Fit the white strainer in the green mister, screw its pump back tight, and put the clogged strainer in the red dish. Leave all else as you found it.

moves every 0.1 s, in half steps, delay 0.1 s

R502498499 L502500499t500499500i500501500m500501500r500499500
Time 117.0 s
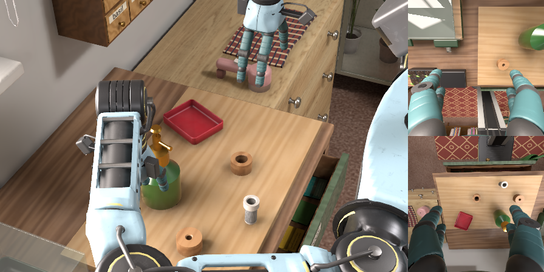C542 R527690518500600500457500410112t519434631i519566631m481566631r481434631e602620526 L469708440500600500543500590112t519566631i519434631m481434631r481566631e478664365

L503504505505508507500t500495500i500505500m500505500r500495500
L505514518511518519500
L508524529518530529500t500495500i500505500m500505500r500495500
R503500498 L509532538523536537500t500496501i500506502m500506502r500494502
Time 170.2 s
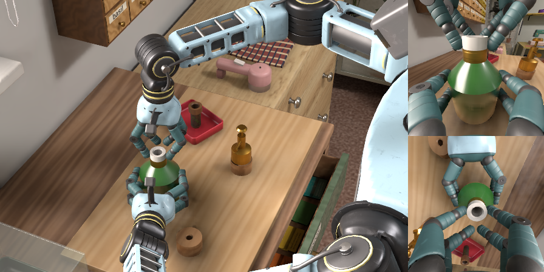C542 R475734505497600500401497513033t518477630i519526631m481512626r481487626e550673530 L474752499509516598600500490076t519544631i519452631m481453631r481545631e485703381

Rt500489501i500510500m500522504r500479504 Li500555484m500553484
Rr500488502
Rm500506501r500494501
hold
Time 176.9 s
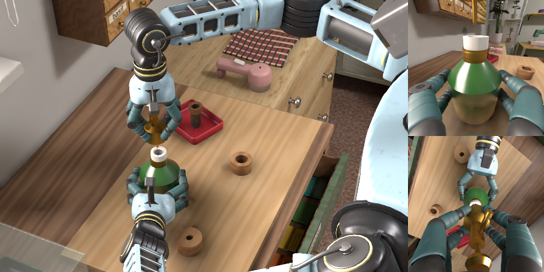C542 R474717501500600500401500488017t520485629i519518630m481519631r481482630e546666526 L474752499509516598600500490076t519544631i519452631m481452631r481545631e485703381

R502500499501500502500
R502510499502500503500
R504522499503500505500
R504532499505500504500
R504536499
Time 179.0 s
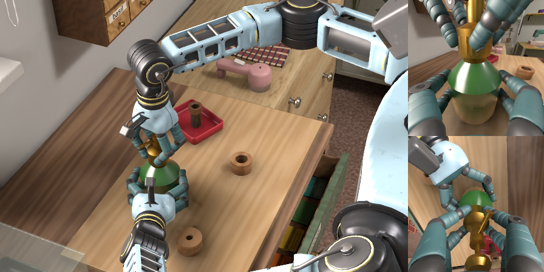C542 R474732501501600503432498574016t520485629i519517630m481519631r481482630e545673526 L474752499509516598600500490076t519544631i519452631m481452631r481544631e485703382

R501504502500646500500
R501504502500646500500
R501504502500646500500
R503504501500646500500
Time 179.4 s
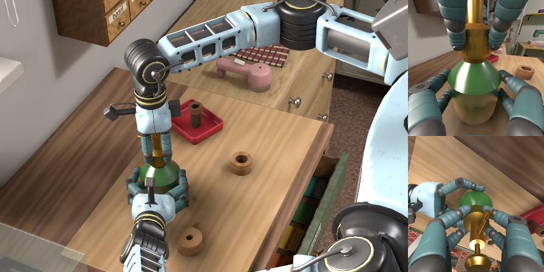C542 R474732501503600502509498600016t520485629i519517630m481519631r481482630e545672525 L474752499509516598600500490076t519544631i519452631m481452631r481544631e485703381

R503504501500646500500
R503504501499646498500
R503504501499646498500
R503504501499646498500
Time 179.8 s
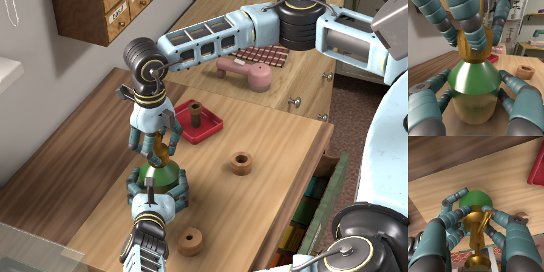C542 R474732501503600499579498561016t520485629i519517630m481519631r481482630e545673525 L474752499509516598600500490076t519544631i519452631m481452631r481544631e485703381

R502504499500646500500
R502504499500646500500
R502504499500646500500
R502504499498646501500
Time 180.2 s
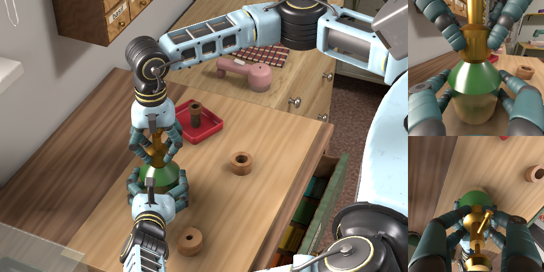C542 R474733501502600497598498482016t520485629i519517630m481519631r481482630e546673526 L474752499509516598600500490076t519544631i519452631m481452631r481544631e485703381

R502504499498646501500e505494507
R502504499498646501500
R502504499500646500500
R502504499499646498500
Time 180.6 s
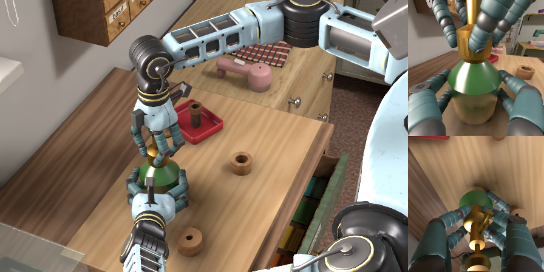C542 R474733501498600497553498415016t520485629i519517630m481519631r481482630e547672528 L474752499509516598600500490076t519544631i519452631m481452631r481544631e485703381

R501504497498646501500
R501504497498646501500
R501504497498646501500
R500504500500640500500
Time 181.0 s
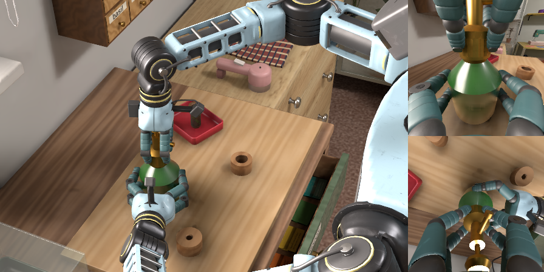C542 R474733501497600499484498401016t520485629i519517630m481519631r481482630e548672528 L474752499509516598600500490076t519544631i519452631m481452631r481544631e485703382

R500504500500608500500
R500504500500570500500
R500504500500536500500
hold
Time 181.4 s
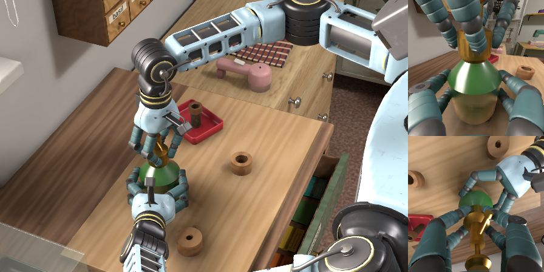C542 R475733501497600501425498434016t520485629i519517630m481519631r481482630e547672528 L474752499509516598600500490076t519544631i519452631m481452631r481544631e485703382

hold
hold
hold
R502498499
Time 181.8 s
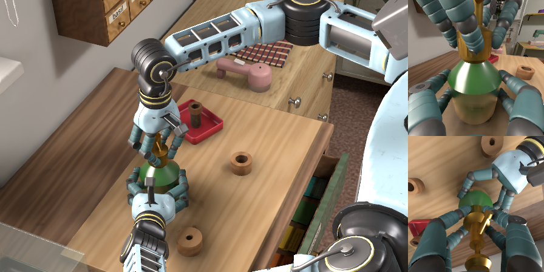C542 R475733501497600501423498437016t520485629i519517630m481519631r481482630e547672528 L474752499509516598600500490076t519544631i519452631m481452631r481544631e485703382

hold
hold
hold
hold
